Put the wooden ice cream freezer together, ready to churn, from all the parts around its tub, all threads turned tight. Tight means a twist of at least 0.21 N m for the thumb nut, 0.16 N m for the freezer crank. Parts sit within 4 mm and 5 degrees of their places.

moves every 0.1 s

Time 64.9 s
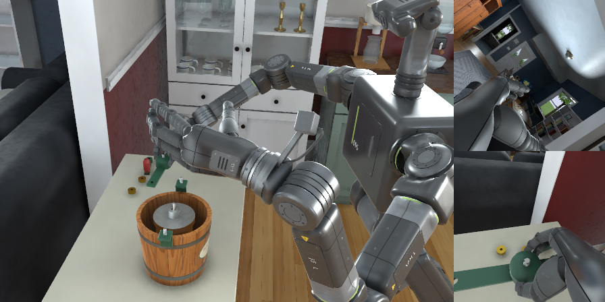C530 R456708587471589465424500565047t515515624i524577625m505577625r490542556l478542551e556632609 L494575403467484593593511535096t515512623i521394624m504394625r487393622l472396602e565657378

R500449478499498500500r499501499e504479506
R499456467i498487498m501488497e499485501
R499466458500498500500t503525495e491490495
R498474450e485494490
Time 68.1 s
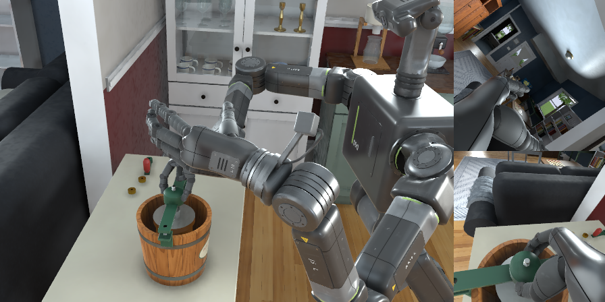C530 R475680494477589460417504556047t515514624i524577626m506577625r489543556l478542551e528623574 L494575403467484593593511535096t515512623i521394624m504394625r487393622l472396602e566657378

R501504502
R501504501e499500498
R501503501
R501503501
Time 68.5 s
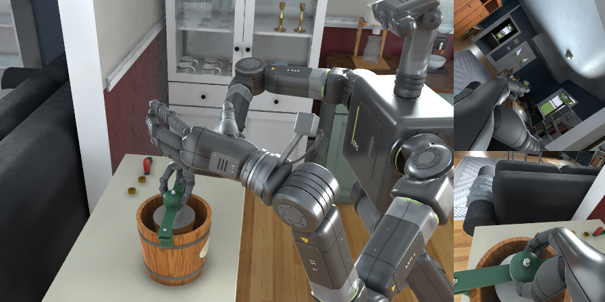C530 R475682494477589460417504556047t515514624i524577626m506577625r489543556l478542551e528624574 L494575403467484593593511535096t515512623i521394624m504394625r487393622l472396602e565657378

R501503501
R502504501
R502503501
R501501502
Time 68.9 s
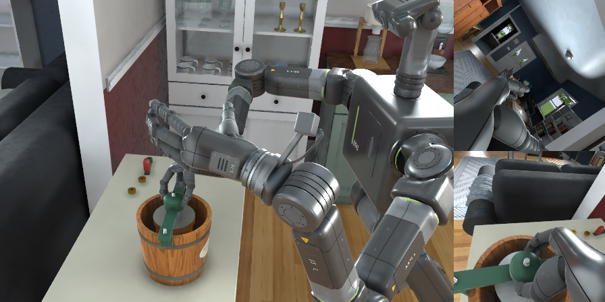C530 R475685494477589460417504556047t515514624i524577626m506577625r489543556l478542551e528625574 L494575403467484593593511535096t515512623i521394624m504394625r487393622l472396602e565657378

hold
hold
hold
R501498501
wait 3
R501499501t502516498i499492499m500493498
R501500501t500503500i500499500m500499500
Rt500499500i500501500m500501500
Rt500499500i500501500m500501500
Rt500499500i500502500m500502500
R501500501t500498500i500502500m500503500
